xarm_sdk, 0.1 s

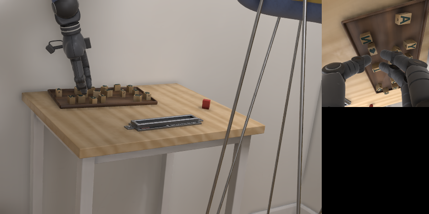R 794 -227 859, -11 -25 -96, 64 -76 13, 17, tips 0 -20 175, 15 20 177, -15 19 177. Base. Camera -189 944 1273, 49 -82 -29, -84 -53 9
arm.set_servo_cartesian([793.9, -227.2, 859.1, 172.4, 13.8, 38.1])
arm.set_gripper_position(95)
arm.move_thumb(0.0, -20.2, 174.7)
arm.move_index(15.2, 19.6, 176.8)
arm.move_middle(-15.2, 19.2, 176.9)
base.move(0.0, 0.0, 0.0)

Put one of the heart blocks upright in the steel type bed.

arm.set_servo_cartesian([792.7, -224.0, 842.5, 172.5, 13.8, 38.3])
arm.set_gripper_position(84)
arm.move_thumb(0.0, -17.2, 174.7)
arm.move_index(15.2, 16.6, 176.8)
arm.move_middle(-15.2, 16.2, 176.9)
base.move(-0.1, 0.0, 0.0)
